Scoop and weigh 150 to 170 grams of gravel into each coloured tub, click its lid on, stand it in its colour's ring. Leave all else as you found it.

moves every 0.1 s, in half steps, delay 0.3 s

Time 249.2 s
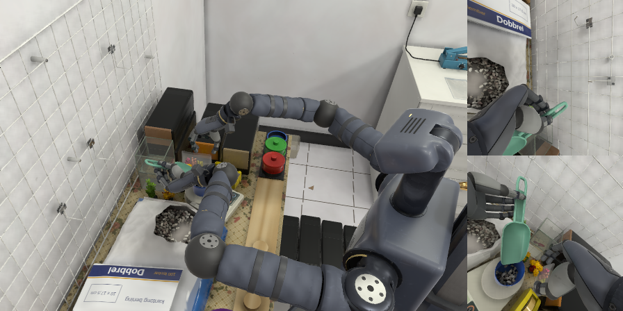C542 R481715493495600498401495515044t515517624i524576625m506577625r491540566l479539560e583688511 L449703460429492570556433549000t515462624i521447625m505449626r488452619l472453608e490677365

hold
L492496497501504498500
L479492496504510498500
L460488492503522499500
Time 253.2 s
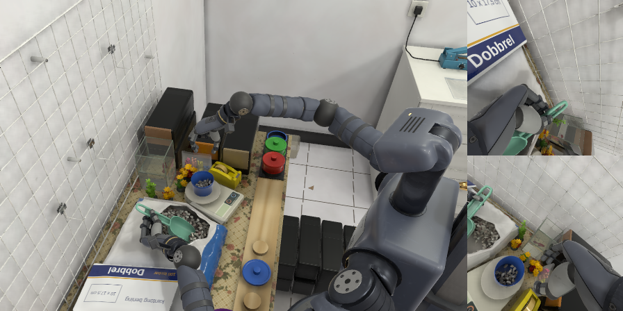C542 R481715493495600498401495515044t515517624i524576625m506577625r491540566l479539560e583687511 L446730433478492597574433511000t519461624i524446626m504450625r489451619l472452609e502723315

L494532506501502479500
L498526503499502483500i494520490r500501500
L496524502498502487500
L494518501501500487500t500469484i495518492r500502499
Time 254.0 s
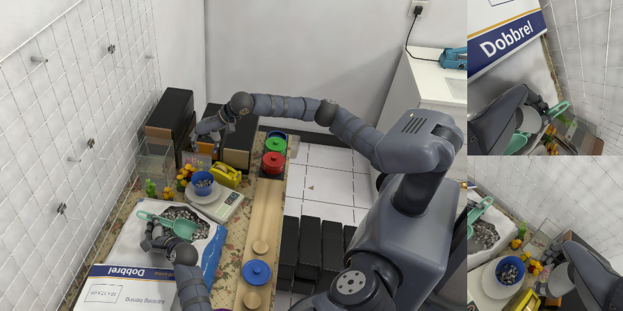C542 R481714493494600498401495515044t515517624i524576625m506577625r491540566l479539560e583687511 L444736433478498597556418511000t519460624i518446625m504449626r488450620l472451609e499719317

L469510497502494473500r500502499l502502499
L468512494501492475500
L469512490503490476500
L472512485503488476500
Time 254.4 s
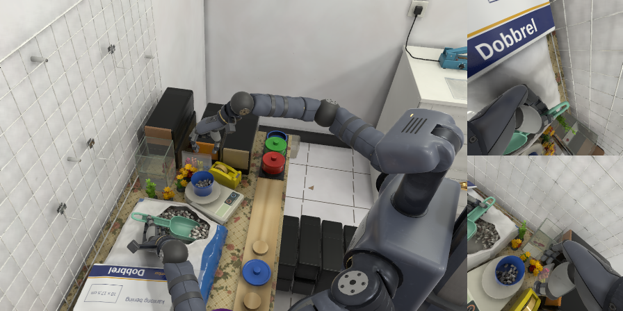C542 R481714493494600498401495515044t515517624i524576625m506577625r491540566l479539560e583687511 L439737433476502597538408511000t518460624i517447625m504449626r488450621l472451610e496714319

L476510483502488473500
L482508480503486472500
L490504478503486472500
L498498477505486470500
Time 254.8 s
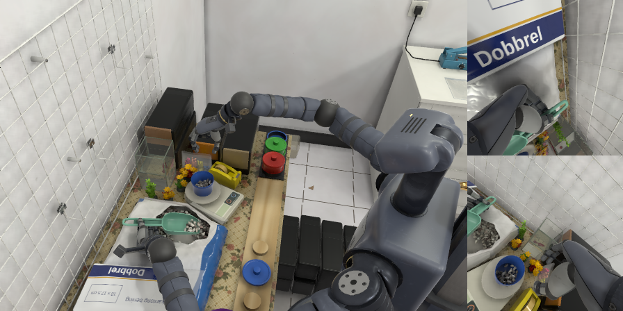C542 R481714493494600498401495515044t515517624i524576625m506577625r491540566l479539560e583687511 L434738431470505595522403512000t519460624i517447625m504449626r488451621l474452609e495713321

L503494480507486466500
L506490487509488466500
L510488492510490464500
L517488496510490461500
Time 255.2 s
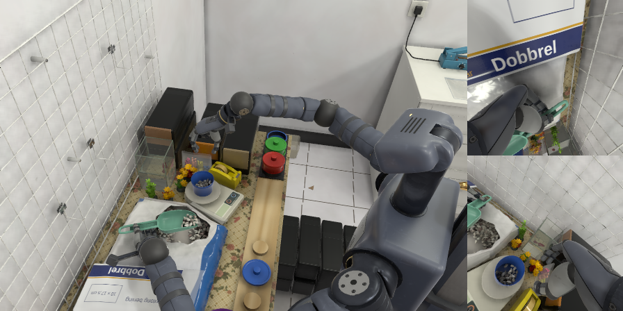C542 R481715493495600498401495515044t515517624i524576625m506577625r491540566l479539560e583687511 L432738426462510592499401511000t519460624i517447625m504449626r488451621l474452609e495712320

L521486496509490463500
L521488496508492468500t500469484i503518492m501509495l499500500
L518490497507494474500
L512494500505496484500
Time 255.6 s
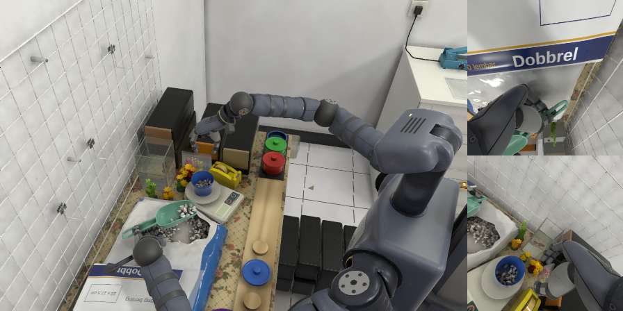C542 R481715493495600498401495515044t515517624i524576625m506577625r491540566l479539560e583687511 L436736424457515589469405502000t519460624i517447625m504449626r488451621l474452609e495711319

hold
L499494506499498506500
L495488516493494515500
L496482526489492526500l501501500
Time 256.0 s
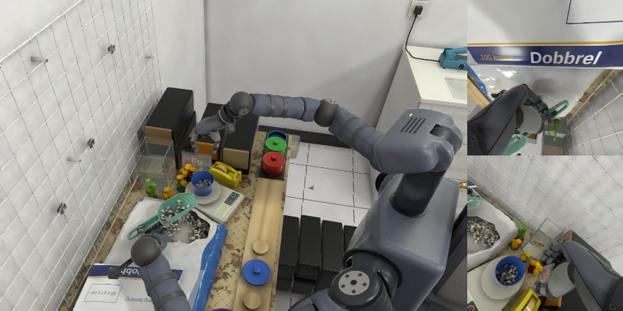C542 R481714493495600498401495515044t515517624i524576625m506577625r491540566l479539560e583687511 L438735424456518588457410497000t519460624i518447625m504449626r487450621l473452609e495711318

L496478533486490534500
L500474535487488537500
L503472537487488537500
L504476531488490530500
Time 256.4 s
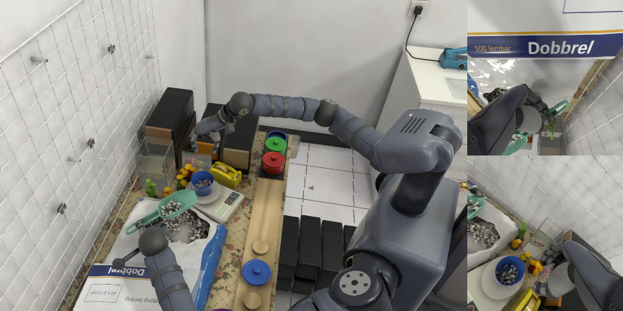C542 R481715493495600498401495515044t515517624i524576625m506577625r491540566l479539560e583687511 L437731428449516584474404502000t519460624i518447625m504449626r487450621l473452609e493709322

L505482522492492521500
L503492511495496511500
L502496504
hold
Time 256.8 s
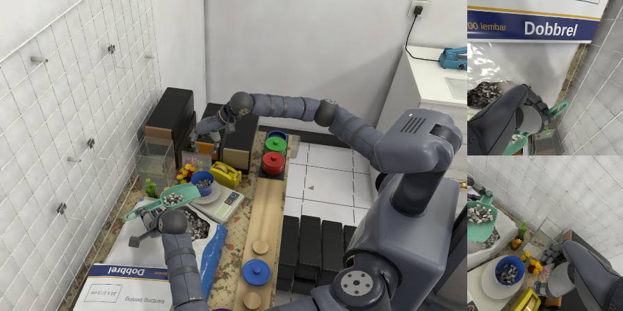C542 R481715493495600498401495515044t515517624i524576625m506577625r491540566l479539560e583687511 L437727434440511580494401509000t519460624i518447625m504449626r487450621l473452609e492707327

hold
hold
hold
Ll502501499
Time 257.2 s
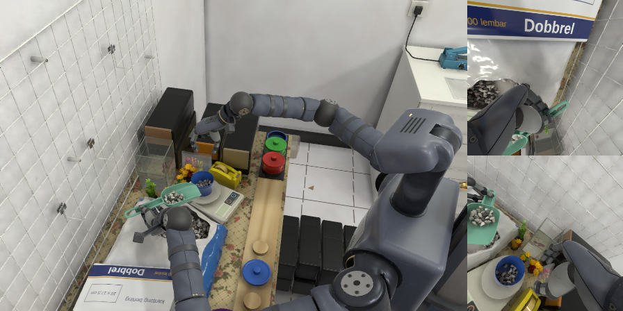C542 R481715493495600498401495515044t515517624i524576625m506577625r491540566l479539560e583687511 L437726435439510579497401510000t519460624i518447625m504449626r487450621l473452609e491707329

hold
hold
hold
Lr501502499l500500499
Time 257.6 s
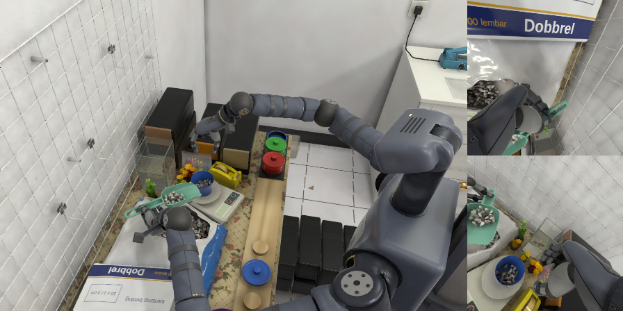C542 R481715493495600498401495515044t515517624i524576625m506577625r491540566l479539560e583687511 L437726435439510579497401510000t519460624i518447625m504449626r488450621l474452609e491707328

hold
hold
Ll500499500
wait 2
L500496507499498502500l499499500
L500494514498496503500e495492516
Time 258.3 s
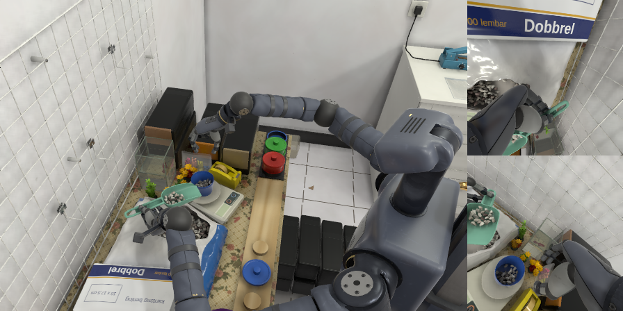C542 R481715493495600498401495515044t515517624i524576625m506577625r491540566l479539560e583687511 L437726435439510579497401510000t519460624i518447625m504449626r488450621l474451608e491707328

L501490529496494507500
L504488540492492509500
L505484550491492511500
L504484554490490513500
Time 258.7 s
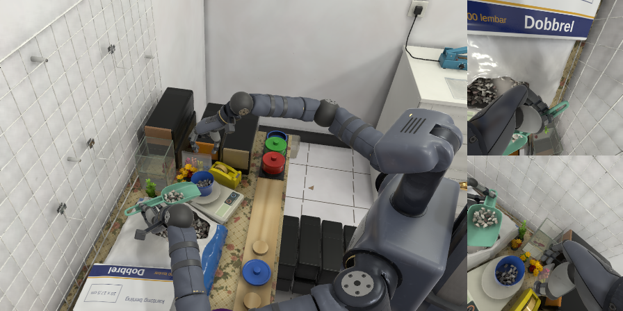C542 R481715493495600498401495515044t515517624i524576625m506577625r491540566l479539560e583687511 L437725438437509577500401512000t519460624i518447625m504449626r488450621l473450608e490706332

L505480553489490514500
L508480547488492516500
L511476535486494522500
L513474525484496526500
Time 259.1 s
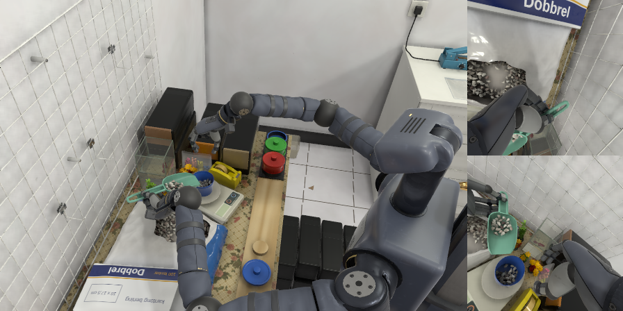C542 R481715493495600498401495515044t515517624i524576625m506577625r491540566l479539560e583687511 L437722449431509572508402520000t519460624i518447625m504449626r488450621l473450608e489705346

L514472516486498527500
L516474512485498528500
L517476511484500526500
L518476509486500522500e498474518
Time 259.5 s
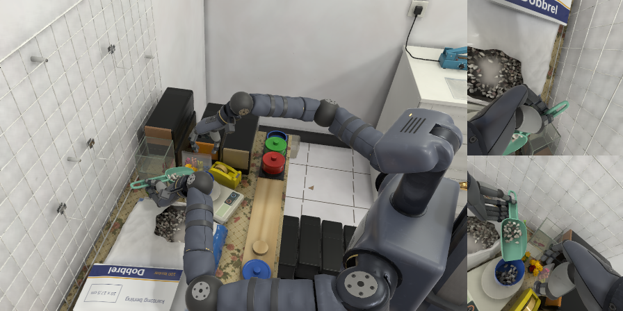C542 R481715493495600498401495515044t515517624i524576625m506577625r491540566l479539560e583687511 L439717455428505569522407530000t519460624i518447625m504449626r488450621l473450608e489702354

L516478508488500519500e497468512
L515482507492500516500e498470515
L510488506493500512500e499476513
L509488505494500510500e499478509
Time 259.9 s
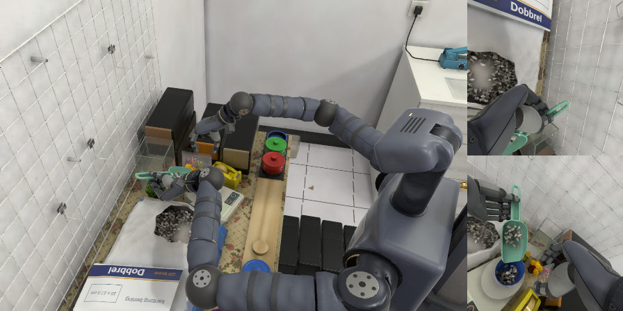C542 R481714493495600498401495515044t515517624i524576625m506577625r491540566l479539560e583687511 L443711457427499569539417540000t519460624i518447625m504449626r488450621l473450608e489697359

L509488505494500510500e500478512
L512486507494500510500e500474514
L512486507493500512500e502476513
L515486507493500512500e503478518
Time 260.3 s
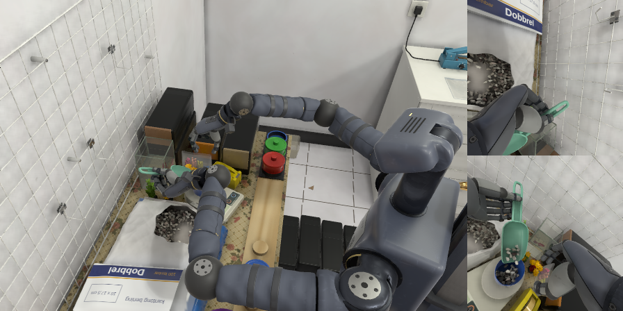C542 R481715493495600498401495515044t515517624i524576625m506577625r491540566l479539560e583687511 L445708458428496569546423544000t519460624i518447625m504449626r488450621l473450608e489692361

L515486507493500512500e503476518
L512486507493500512500e503474518
L509488505495500509500e502478515
L505492503497500505500e502484508
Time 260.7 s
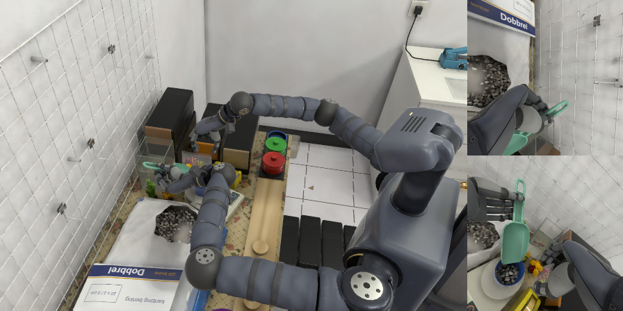C542 R481715493495600498401495515044t515517624i524576625m506577625r491540566l479539560e583687511 L448706460428494569552429548000t519460624i518447625m504449626r488450621l473450608e489688363

L504498500e501492506
Le501498503
L500500500500500500500
hold
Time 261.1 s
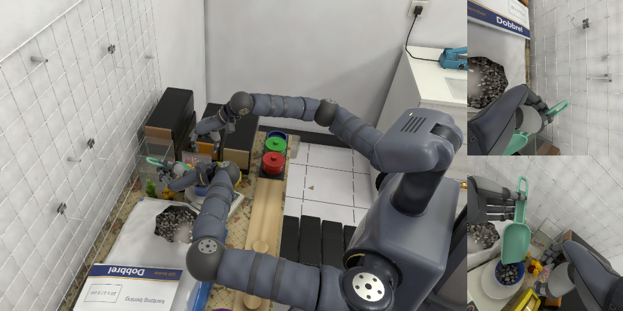C542 R481714493494600498401495515044t515517624i524576625m506577625r491540566l479539560e583687511 L450703461428492569556434550000t519460624i518447625m504449626r488450621l473450608e490683366

L500498500
hold
L498500499
L489496498501504498500e498490492
L478492494502512497500e493478470
L457494483503524495500e487472440
